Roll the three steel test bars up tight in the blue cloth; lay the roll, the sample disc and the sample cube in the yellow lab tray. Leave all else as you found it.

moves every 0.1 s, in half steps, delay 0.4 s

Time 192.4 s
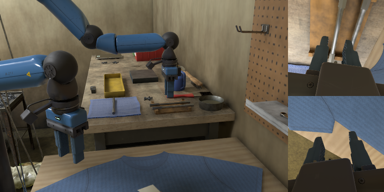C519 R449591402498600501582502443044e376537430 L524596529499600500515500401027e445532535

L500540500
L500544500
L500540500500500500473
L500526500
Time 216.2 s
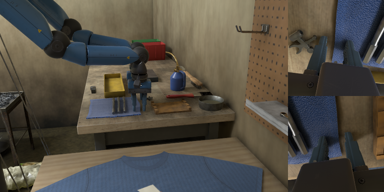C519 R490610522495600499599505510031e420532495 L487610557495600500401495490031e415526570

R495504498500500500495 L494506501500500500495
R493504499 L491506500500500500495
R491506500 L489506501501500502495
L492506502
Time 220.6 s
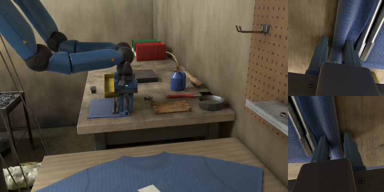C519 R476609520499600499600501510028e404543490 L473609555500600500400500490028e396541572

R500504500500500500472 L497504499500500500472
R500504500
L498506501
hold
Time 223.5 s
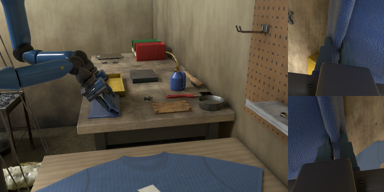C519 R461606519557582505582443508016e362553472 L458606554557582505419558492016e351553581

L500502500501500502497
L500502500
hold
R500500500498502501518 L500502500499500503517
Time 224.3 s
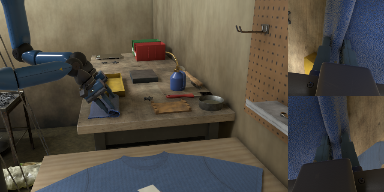C519 R460607519557582506582443508020e361553471 L457607553558582506419558492021e350553582

R476478496497500526500 L477478498497500526500
R463480498496500533500 L462482496498500532500
R449490497497500535500 L448490495497500535500
R436502494497500535500 L435502495496500536500
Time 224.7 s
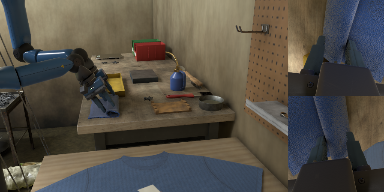C519 R459604519550586505586449509038e362553472 L456604553551586505414551491038e351553581

R431508492496500536500 L430508495496500536500
R434508493496500533500 L434508493497500535500
R451504496497500526500 L450504494499500525500
R468502498497500517500 L469504496499500516500
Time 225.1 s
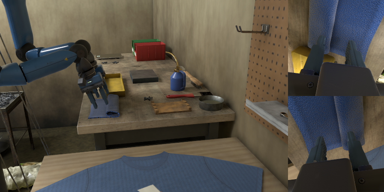C519 R449601518528596503595472509038e365553474 L446601552529596502405529491038e355553580

R486502498 L484502499
R496502500 L496500500499500503500
R500500500501500502500
hold
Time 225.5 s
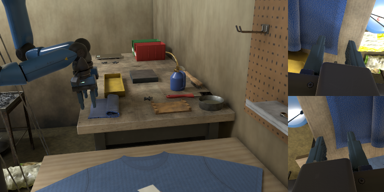C519 R437602516507600500599493510038e365553474 L434603551508600501401508490038e355553580

R500500500
hold
hold
hold
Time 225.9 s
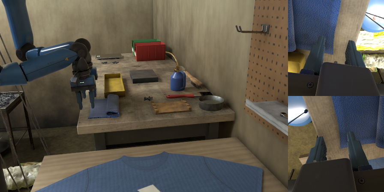C519 R436603516505600500599495510038e366553474 L433603551506600500401505490038e355553580

R498500501
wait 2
R500500500
hold
R502508499 L501508502
R504524500 L503524501
R509534500 L504534500
R510536502 L507536501
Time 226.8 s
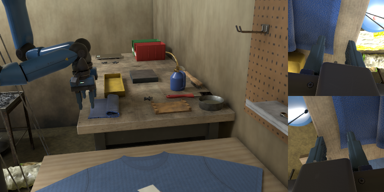C519 R436603517505600500599495510038e366553474 L433603551506600500401506490038e355553580

R509528500500500500491 L509526500500500500492
R509514500 L509512500
R511504499500500500483 L510504502500500500484
R512504501 L510504502
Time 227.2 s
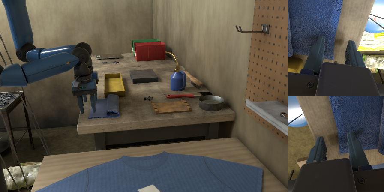C519 R437608517505600500599495510038e366553475 L433608551505600500401505490038e355553580

R512506501500500500485 L510504502501500502487
R509506500 L510504502
R506506499499500503493 L507504501501500502493
R509506500499500503493 L510504502500500500493
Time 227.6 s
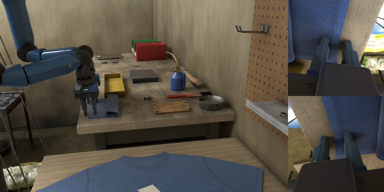C519 R439610517505600501599495510022e368553476 L435610551506600500401506490022e357553579

R506506499 L507506501
hold
hold
hold
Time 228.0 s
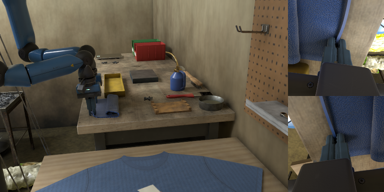C519 R441610517505600500599495510005e369553476 L437610551506600501401506490005e359553578

R509492500 L507490501
R513474500 L513474503
R523452502499502498500 L522452504
R530438503 L531438504
R547440504500500496500 L547440505500500496500
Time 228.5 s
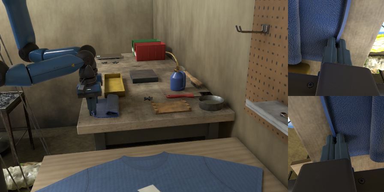C519 R442610517505600500599495510005e370553477 L438610551506600500401506490005e360553578

R561454505502500495500 L561454505502500495500
R572476506501500497500 L571476507
R575500507500500504500 L575500507500500504500
R568524506497500513500 L571524507497500513500
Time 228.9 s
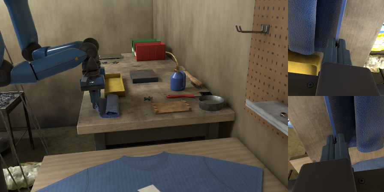C519 R447601517505600500599495509005e374553479 L443601552506600500401506490005e364552577

R556540505496500520500 L558540504498500519500
R535538503499500516500 L536538504499500516500
R516528501500500509517 L514528502500500509517
R502514499 L501514502499500503500
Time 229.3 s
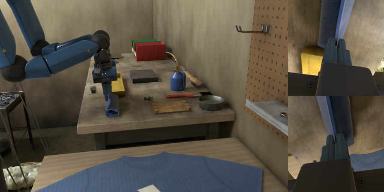C519 R461596519506600501599494510005e386550484 L457595554507600501401507490005e377549574

R497502499
hold
L500500500
hold
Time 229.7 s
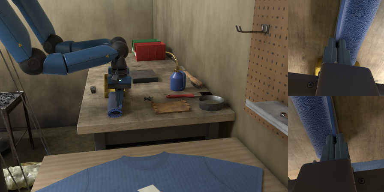C519 R470604520494600500599506510005e399546489 L466603554495600499401495490005e391544572

R504500500 L504500500
R516500501499500498500 L516500501501500497500
R523496502500500496540 L523494502500500496540
R501478502502500495540 L500478500500500496540
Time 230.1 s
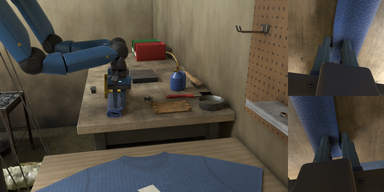C519 R469604520495600499599505510022e399546489 L466604555495600499401495490022e391544573

R472464498501500493540 L472466498502500495537
R458472496500500496540 L458472496502500495500
R458486496501500497539 L460486496
R475494499 L476496496
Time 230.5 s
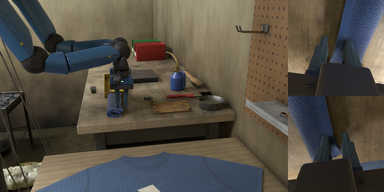C519 R473604520496600499599504510022e401545489 L469603555497600499401496490036e393543572

L493500499500500500500
hold
hold
hold
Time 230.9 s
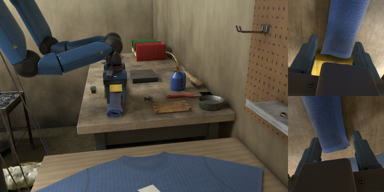C519 R466598519500600500600500509062e393548487 L462598554500600500401500490062e385546573

hold
hold
hold
hold
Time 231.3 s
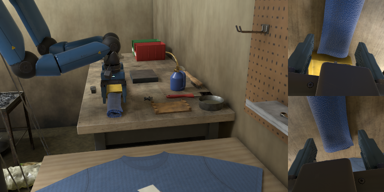C519 R465598519500600500600500510073e393548487 L461598554500600500401500490073e384547573

L500500500
hold
hold
hold
